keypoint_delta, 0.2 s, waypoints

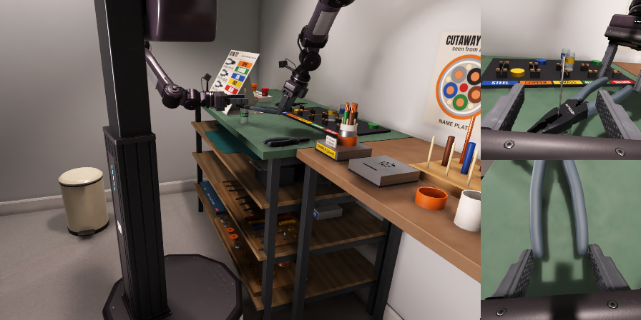R 168 260 1248, -35 91 23, 54 0 84, 60. L 16 238 1342, 99 0 16, 16 -1 -99, 78. Base. Camera 1187, 1 35 94, 100 -2 0

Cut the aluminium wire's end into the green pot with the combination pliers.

R500500500503499505497499495 L500490509495515481510513483 B500500500
